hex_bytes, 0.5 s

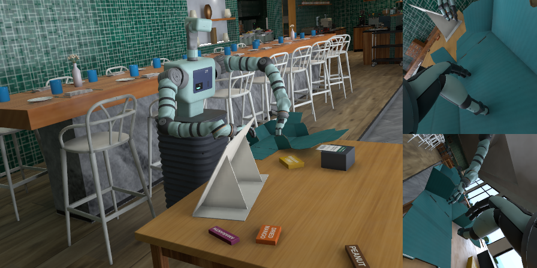R 189 553 1862, 59 80 13, 59 -54 60, 30, tips 13 18 105, 18 60 105, 4 60 105. L 369 629 2063, 0 100 -1, 36 1 93, 81, tips 13 5 104, 18 -83 105, 2 -93 105. Base. Camera 642, -3 26 96, 100 10 0

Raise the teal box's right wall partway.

A8045A7EE7528A174EA088008008008008008008008008008047F67FE8008008005F57E370E80C8008918188188E3820800800800
